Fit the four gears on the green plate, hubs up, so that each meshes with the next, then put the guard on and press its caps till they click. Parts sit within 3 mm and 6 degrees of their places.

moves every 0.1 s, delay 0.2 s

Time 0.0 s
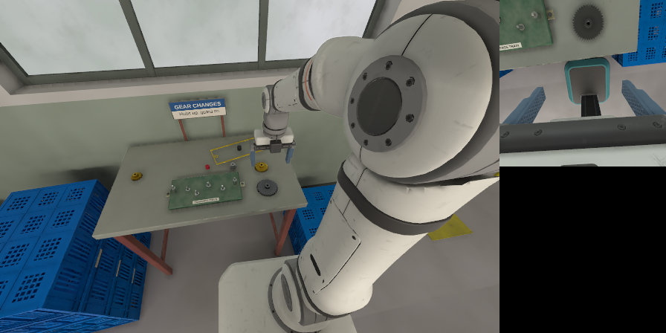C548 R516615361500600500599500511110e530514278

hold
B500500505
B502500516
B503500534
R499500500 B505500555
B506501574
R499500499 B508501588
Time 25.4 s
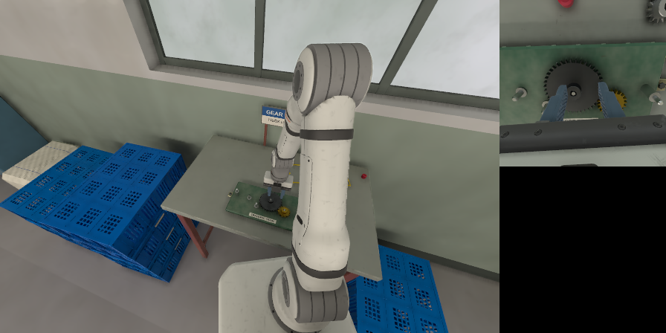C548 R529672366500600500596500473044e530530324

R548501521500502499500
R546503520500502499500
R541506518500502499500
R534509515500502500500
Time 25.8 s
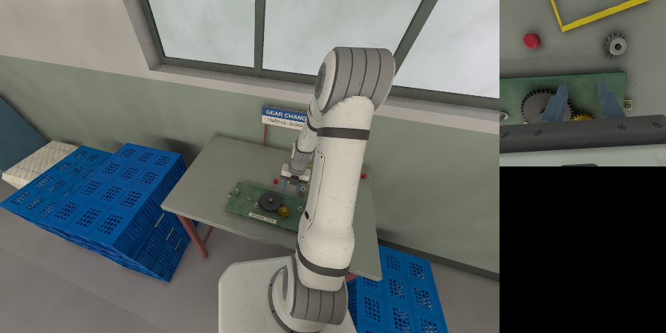C548 R548671374499600500595500470044e541532326

R523510510
R512510505
R504506502
hold
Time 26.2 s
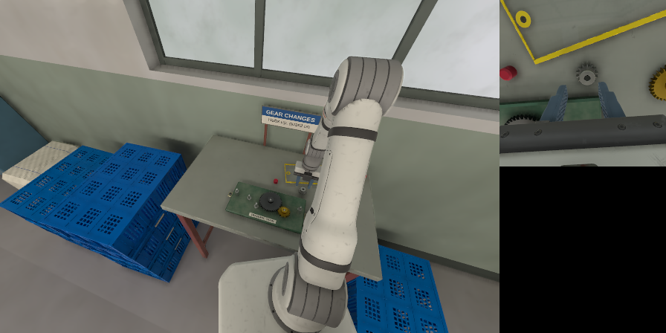C548 R562675379499600499595500468044e549537331

hold
hold
hold
R500503500
R501507499
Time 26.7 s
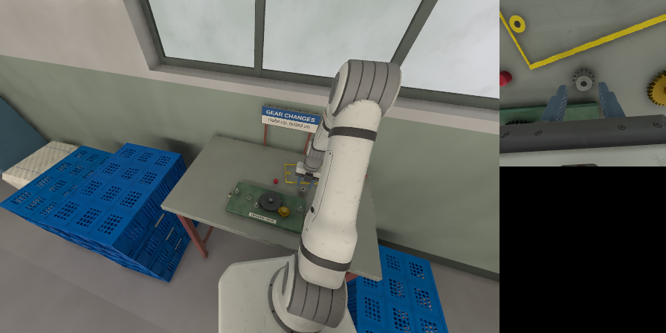C548 R563676380500600499595500468044e550538332

R501513499
R501517500
R500516500
R500511500501500500460
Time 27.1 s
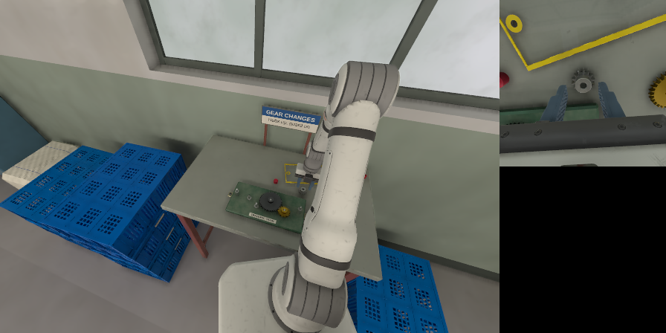C548 R563679380500600499595500468044e550540334

R500505499501500500460
R500502499500500500460
R500500500500500500467
R500500501
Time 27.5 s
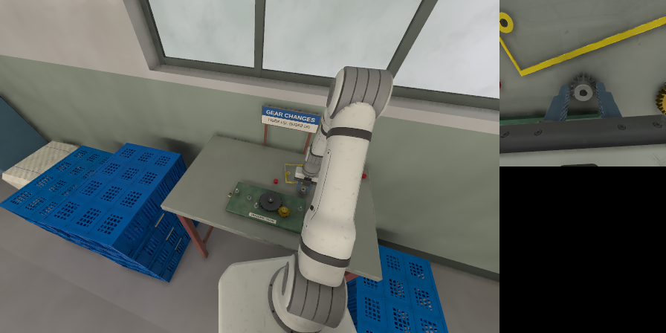C548 R563684380500600500595500468033e551543337

hold
hold
hold
hold
hold
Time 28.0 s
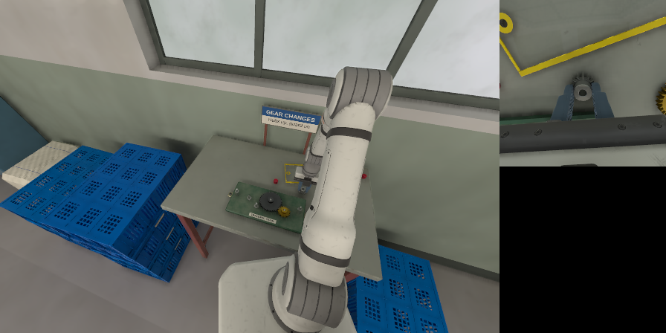C548 R563684380500600500595500468025e551543337

R500495500
R500489499
R498480499
R493473497500499500500
R482468493500498500500
R470469487
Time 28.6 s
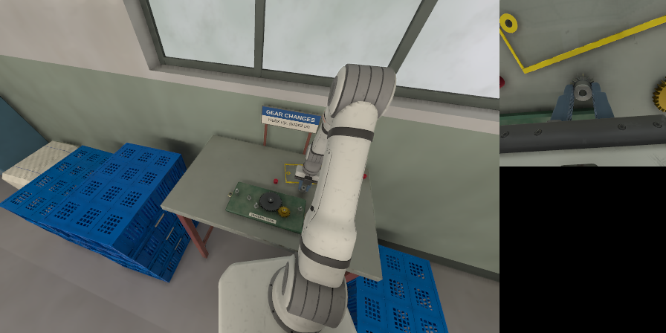C548 R563680380500600500595500468025e551541334

R459476483500498500500
R453485481499497500500
R451494481499497500500
R451498480500497500500
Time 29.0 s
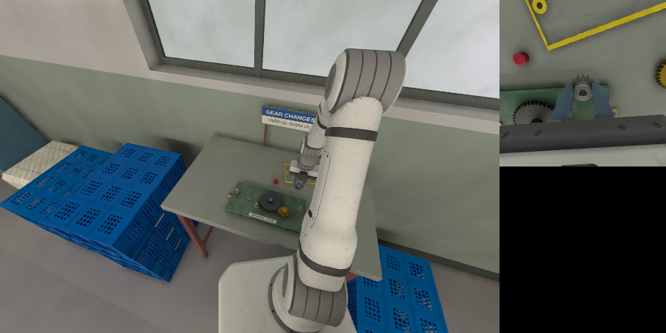C548 R553668376500600500595500470025e543532325

R450500480500497501500
R450499480500497501500
R450500480500497501500
R452501481
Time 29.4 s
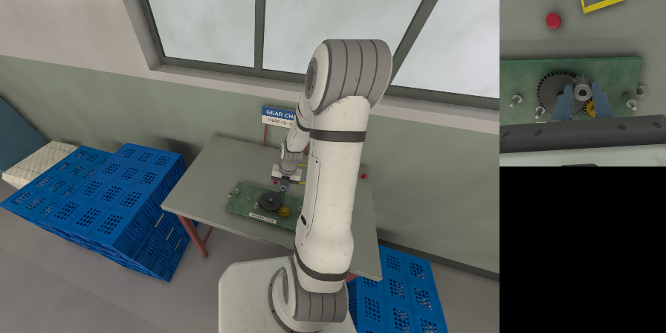C548 R533667368500600500597500474025e532528320

R456504482500498500500
R462507485
R474509490
R485508494
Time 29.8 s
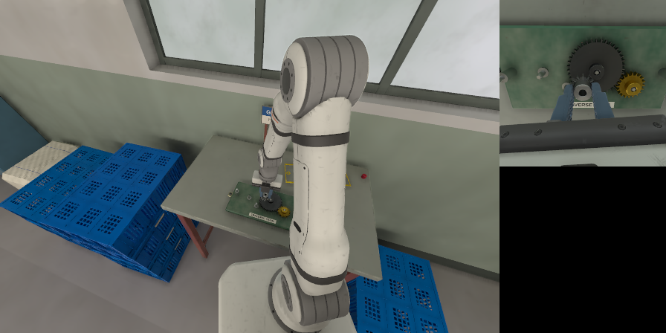C548 R513667360500600500597500477025e522526317

R494505498
hold
hold
hold
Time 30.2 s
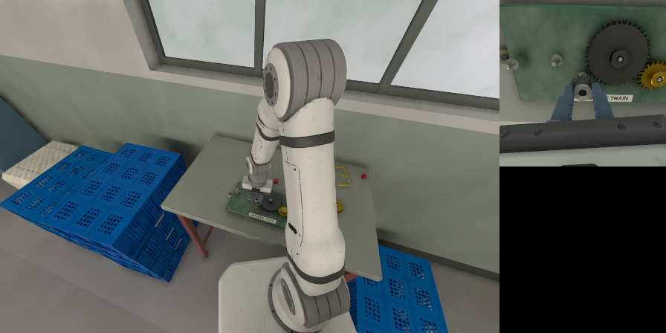C548 R506671357500600500597500478025e517528318

hold
R501500500500499500500
R501502500500497500500
R500504499500495500500
R500505499500496500500
R500505500
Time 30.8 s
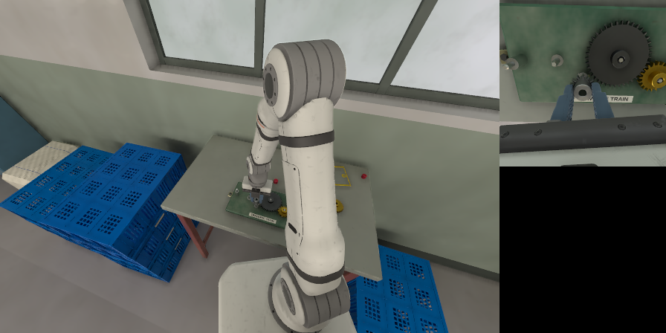C548 R506671358500600500598500479025e517528319

R500505500500499500500
R500505500
R500505500
R500505500
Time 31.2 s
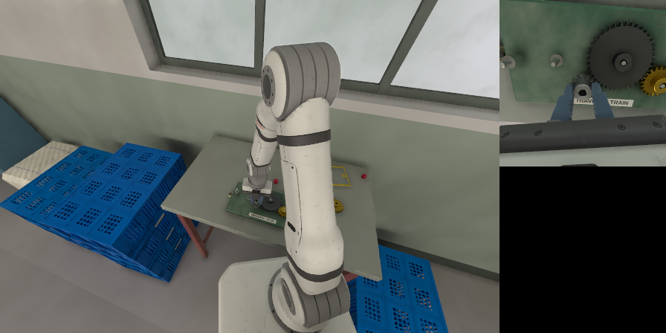C548 R506673357500600500599500483025e516529321

R500505500
R500505500
R500505500
R500505500
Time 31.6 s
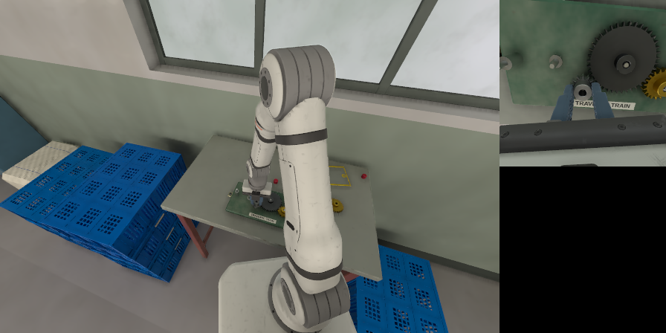C548 R506676357500600500599500483025e516531323

R500505500
R500505500
hold
hold
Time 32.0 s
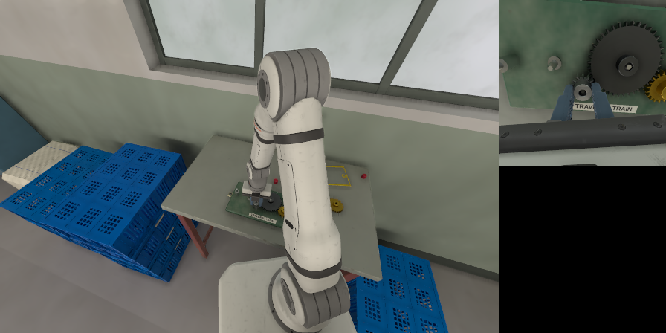C548 R506678357500600500599500483025e515532325

hold
R500500499500500500510
R500500499500500500509
hold
R500500500
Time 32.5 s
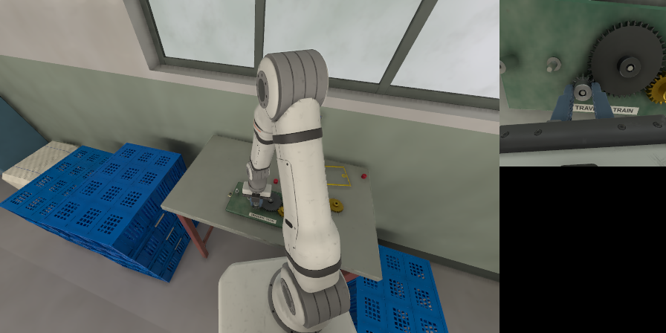C548 R506679357500600500599500483025e515533326

hold
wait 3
R500493500
R501485500500500500510
R507477500
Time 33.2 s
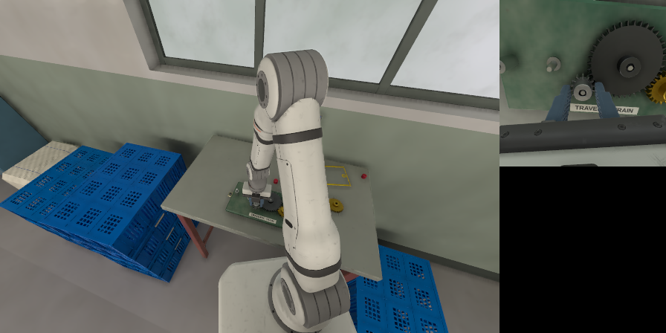C548 R506679357500600500599500483034e515533326

R516474500500501500500
R532477501500502500500
R545483501500503500500
R554491502
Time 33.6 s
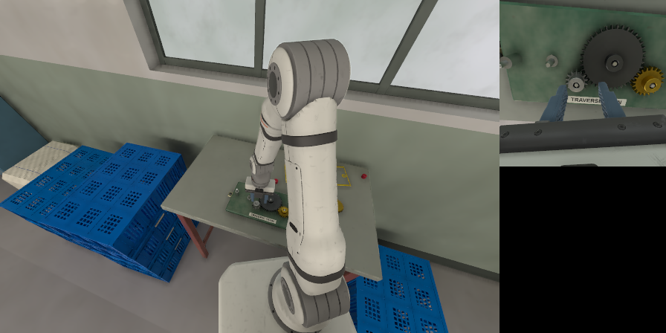C548 R510670358500600500598500483044e519528319

R557495503500503500500
R557499502499503500500
R557500502500503500500
R558500502500503499500
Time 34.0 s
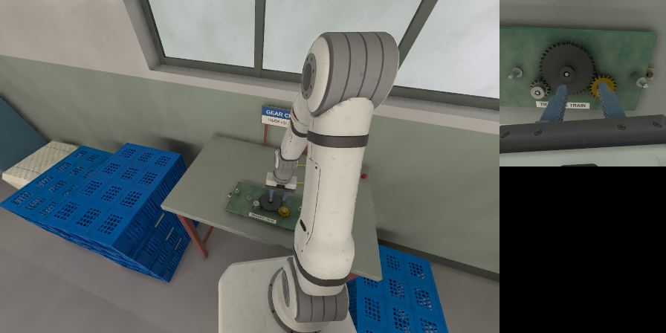C548 R531666358499600500598501479044e530525315

R558500502500504499500
R558500502500503499500
R558501503500503499500
R558501503500503499500
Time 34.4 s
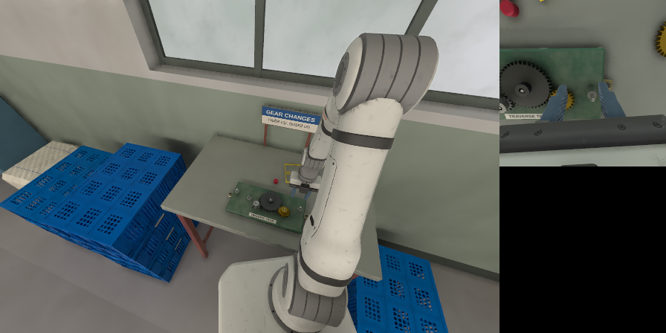C548 R554666359499600500597501474044e542525315

R558501503500503499500
R557504503500503499500
R556507503
R549515502500502500500
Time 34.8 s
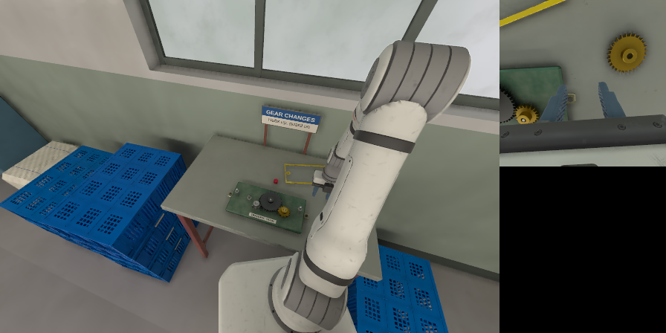C548 R577666360499600500596501470044e554528315

R540521502
R524522501500501499500
R511518501
R503510500
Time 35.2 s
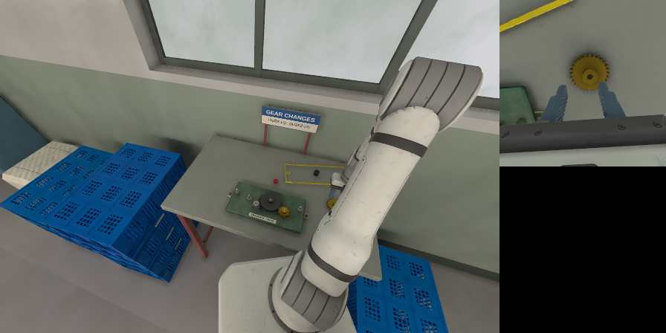C548 R596673360499600500595501468044e566534319

hold
hold
hold
R499503500
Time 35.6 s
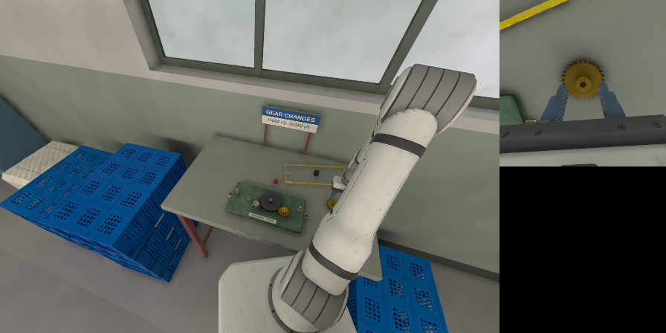C548 R597676360500600500595500468044e570537321

R500507500
R500513499
R500516499
R500515499
R500511500500500500460
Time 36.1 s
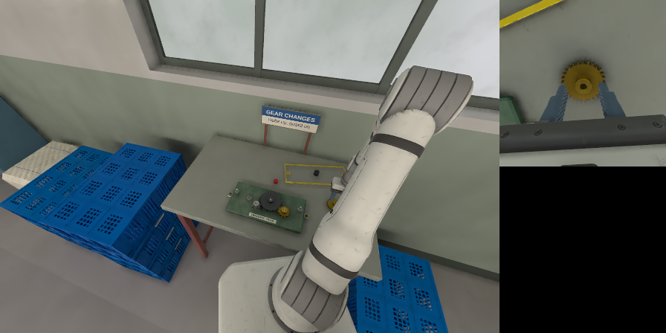C548 R597679360500600500595500468044e571539323

R500505500500500500460
R500502500500500500460
R500501500500500500467
hold
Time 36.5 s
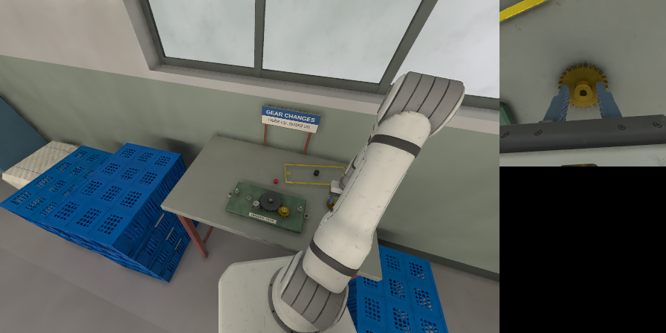C548 R597684360500600500595500468033e572542325

hold
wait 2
R500496500
R499489500
R498478500
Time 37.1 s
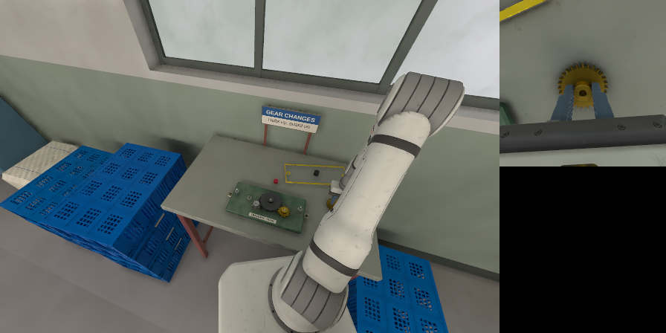C548 R597684360500600500595500468025e573542325

R494468500
R483460501
R469459503
R456467504500499500500
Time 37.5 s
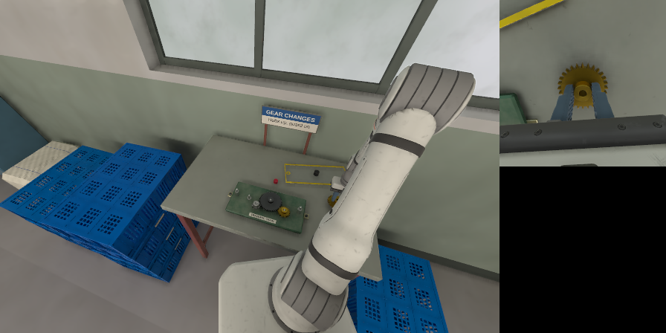C548 R596675360500600500595500468025e569537321

R448479504
R444490504
R442496504
R442499504500499501500
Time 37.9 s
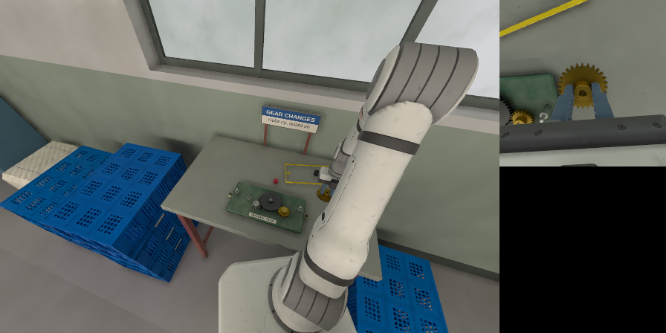C548 R578663362500600500595500469025e556528315

R442500504
R442499505500499500500
R441499505500499500500
R441499505
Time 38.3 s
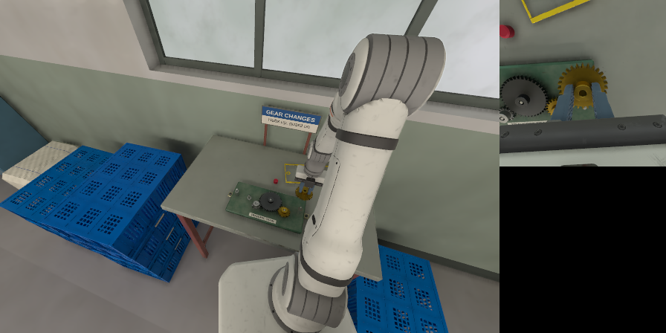C548 R555663364500600500595500469025e544526315

R442500504500499501500
R442499504
R442500505
R442501505500499500500
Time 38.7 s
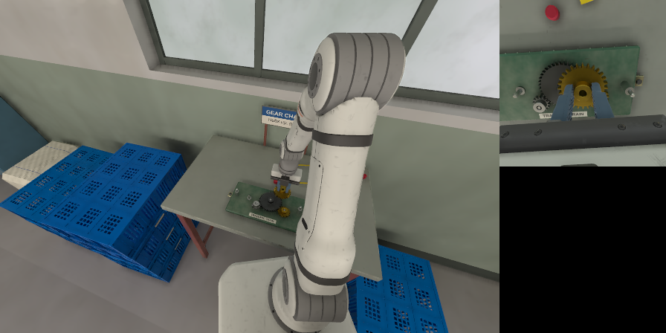C548 R531663366500600500596500471025e533525316

R443504505
R448509505
R456515504
R471517503
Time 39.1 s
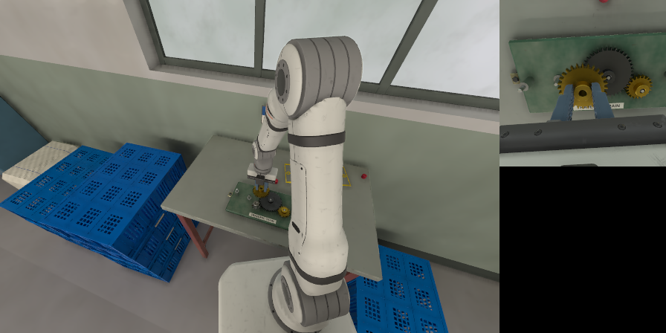C548 R508664367501600500596499472025e521527317

R485515502
R495509501
R499503500
hold
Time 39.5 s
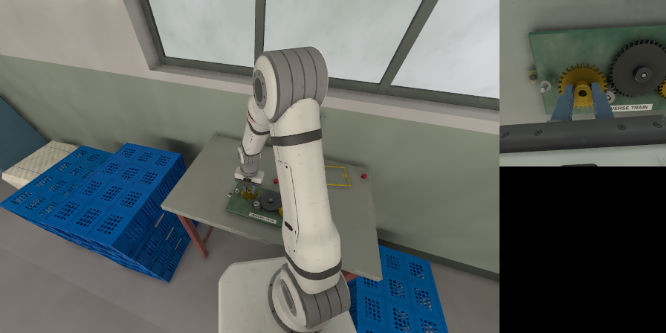C548 R498671368500600500596499472025e514531323

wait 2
R500499500
R500501500
R500503500
R500504500
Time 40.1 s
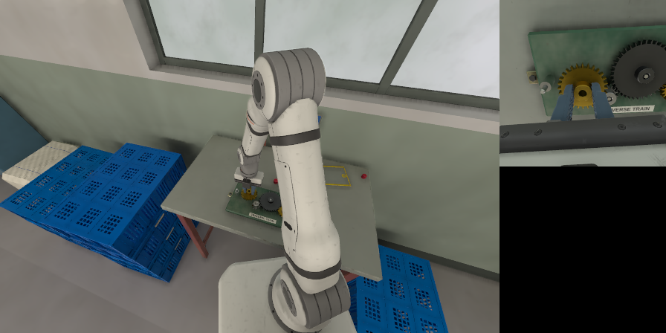C548 R498671368500600500596500472025e513532324

R500504500
R500504500
R500504500
R500505500
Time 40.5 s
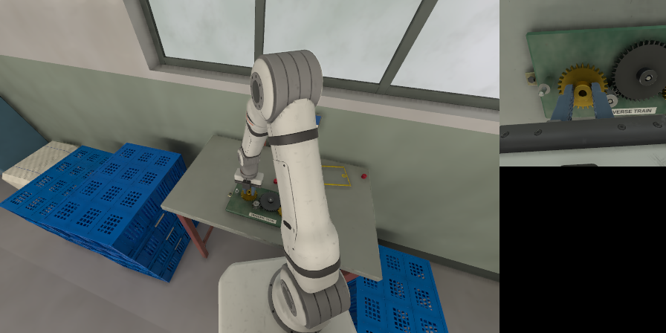C548 R498673369500600500596500472025e513533325

R500505500
R500504500
R500504500
R500504500
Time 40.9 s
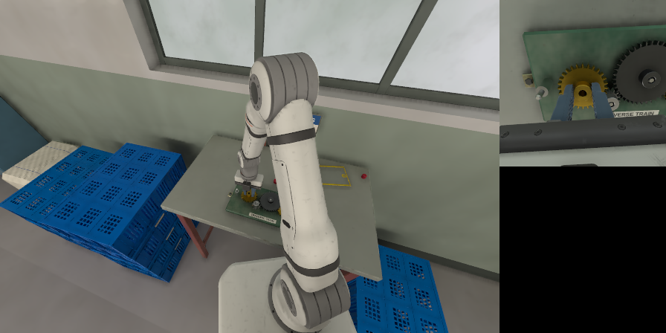C548 R498675368500600500596500472025e512534327

R500504500
R500504500
R500504500
hold
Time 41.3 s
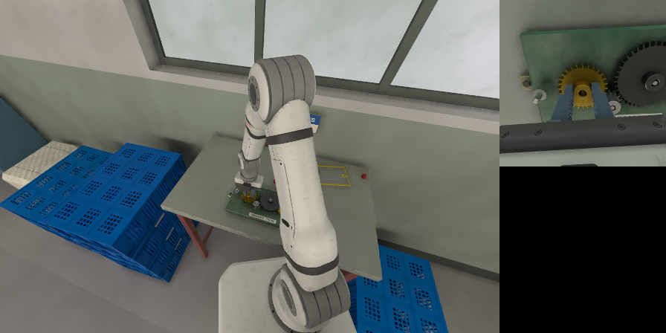C548 R498678368500600500596500472025e512536328

hold
R500502500500500500510
R500502500500500500509
hold
R500501500
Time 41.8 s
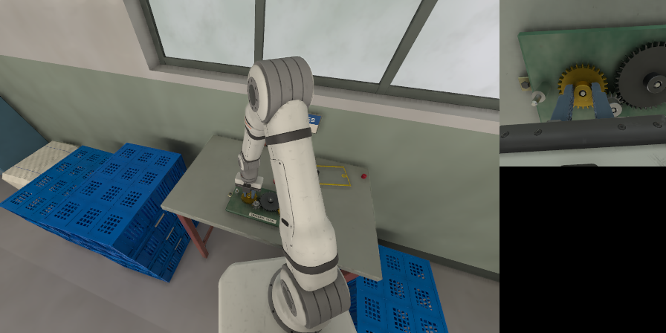C548 R498679369500600500596500472025e511536329

hold
hold
hold
R500492500
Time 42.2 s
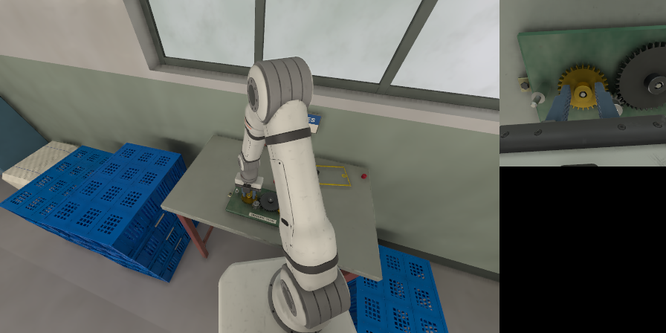C548 R498679369500600500596500472034e511537330

R502485501500499500510
R510481504
R521484508500499500500
R535488516500498500500
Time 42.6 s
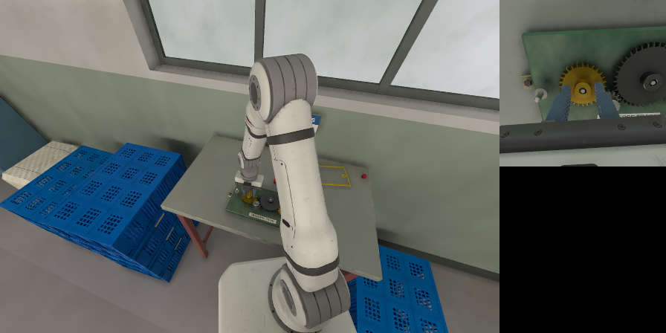C548 R498675369500600500596500472034e512535328

R545492520500497500500
R551496523500497500500
R552499522500496500500
R552500523500496500500
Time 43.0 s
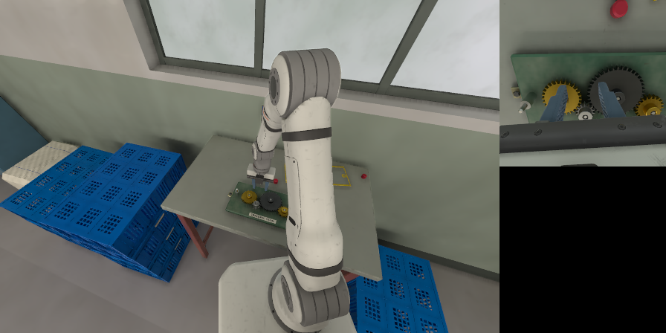C548 R513671375500600500597500475044e520533327

R552500522500496500500
R552500523500496499500
R552500523500495499500
R552500523500495499500
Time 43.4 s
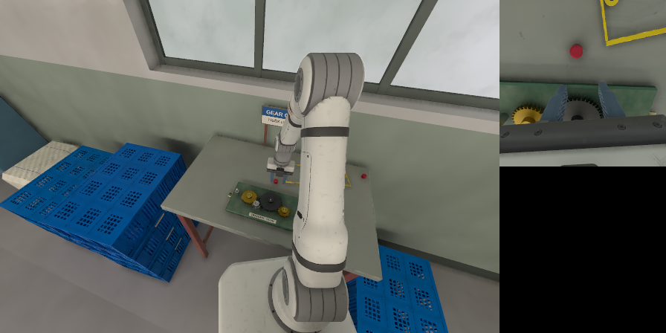C548 R534671384499600500598501480044e532535331

R552500523500496500500
R551500522501496500500
R551500523501496499500
R552501523500496499500
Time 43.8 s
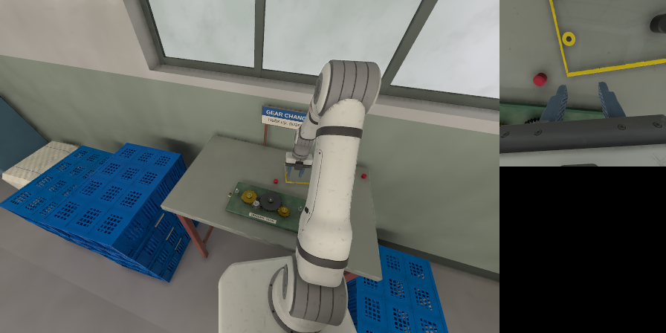C548 R555671393499600499599501487044e543539335

R552502523500497499500
R548504521500498500500
R541506518
R528508512500499500500
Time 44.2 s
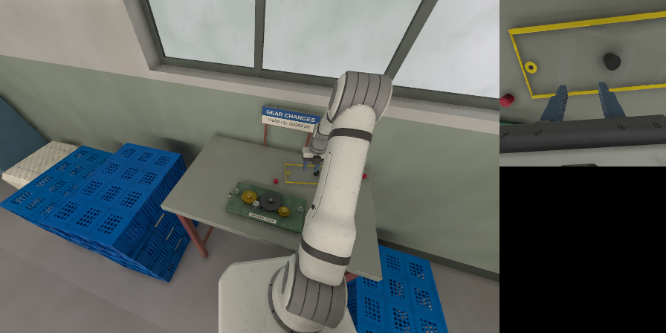C548 R576671402500600500600500492044e554546339

R517509507
R507506503
hold
hold
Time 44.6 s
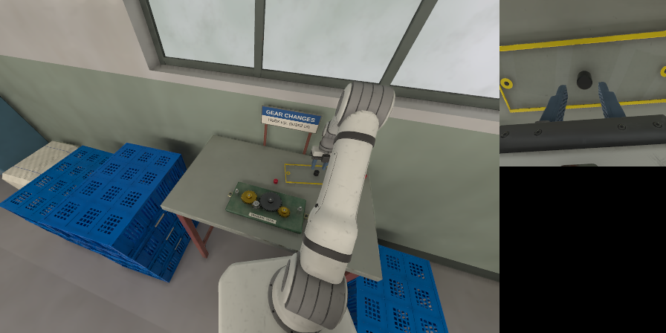C548 R586675406499600499600501493044e561553342

hold
R500504500
R500509499
R500517499
R499521499
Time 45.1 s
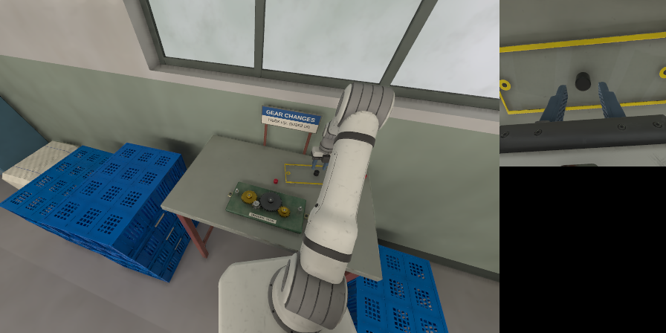C548 R586675407500600500600500493044e562553343

R500519500
R500513500500500500460
R500507500501500500460
R500503500501500500460
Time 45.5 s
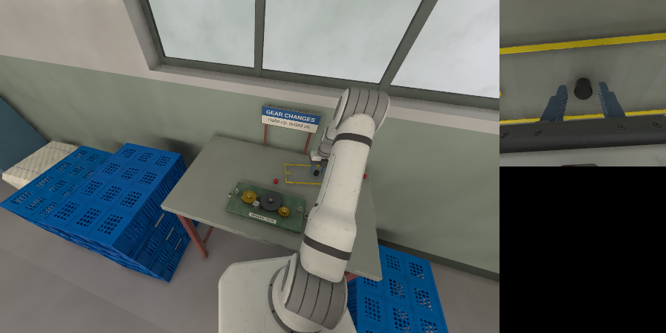C548 R586683406500600499600500493044e563557346

R500501500500500500465
hold
hold
hold
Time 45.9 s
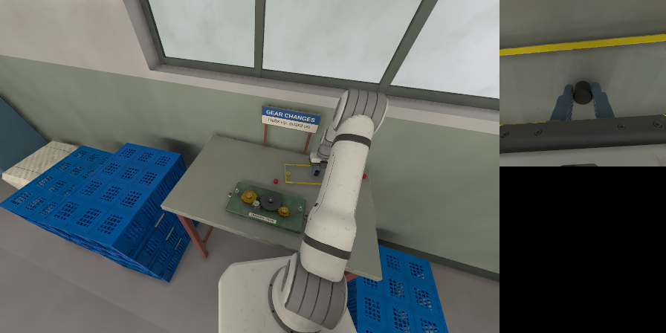C548 R586685407500600500600500493026e563558346

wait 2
R500495499
R500489499
R498476499500501500500
R495464497500502499500
R486454491500503499500
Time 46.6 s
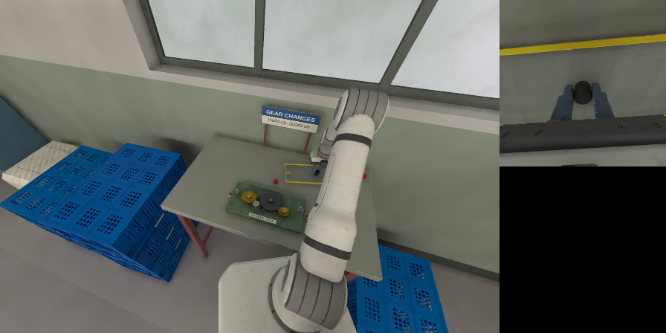C548 R586683406499600499600501493025e563558345

R475454483500504500500
R463463475500504500500
R455476470500505500500
R451488467500505500500
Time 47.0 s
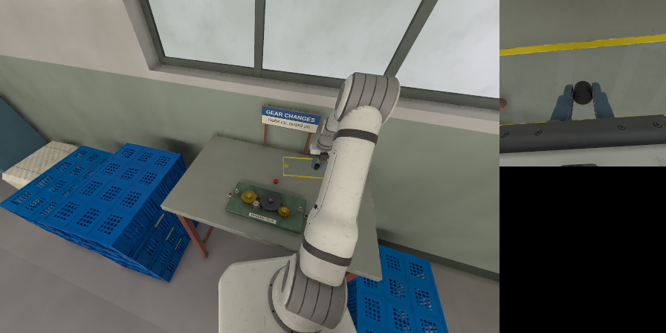C548 R579666402500600500599500488025e557546338

R450494467500506501500
R449497466500506501500
R449498466500506500500
R449498465500505500500
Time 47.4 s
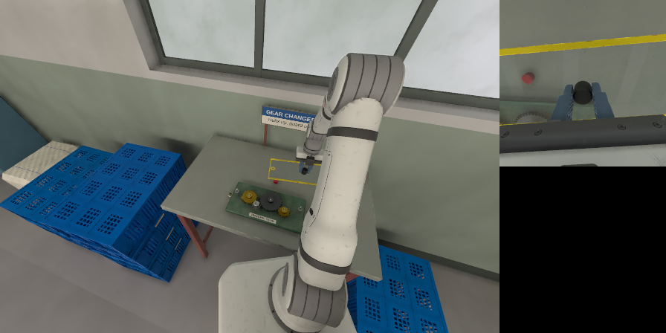C548 R560662389500600500598500480025e547535329

R449499465500505500500
R449499466499505501500
R450500467499504501500
R453501469500503501500
